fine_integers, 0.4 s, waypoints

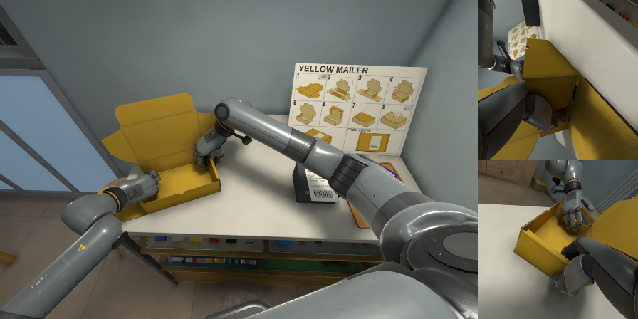R 581 -60 26, 1 0 -100, -6 100 0, 11, tips 17 36 122, 25 63 124, 6 64 124, -14 66 120. L 570 150 24, 80 6 -60, -9 100 -2, 0, tips 16 -40 122, 24 -54 125, 6 -53 124, -13 -52 120. Base. Head -17 50. Camera 122 -23 591, 62 -19 -77, -29 -96 0
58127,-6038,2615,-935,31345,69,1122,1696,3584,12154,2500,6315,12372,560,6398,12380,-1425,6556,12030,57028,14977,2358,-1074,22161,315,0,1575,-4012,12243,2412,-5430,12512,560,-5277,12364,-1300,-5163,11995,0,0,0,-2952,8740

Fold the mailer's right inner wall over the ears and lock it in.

58267,-5961,2470,-939,31358,56,0,1983,5826,11299,2369,4864,11996,560,5560,12127,-1409,6172,12029,57004,15058,1566,-1043,22027,306,0,1878,-6438,11134,2214,-3353,11519,560,-4491,11919,-1310,-5071,11978,1,0,1,-2937,8732
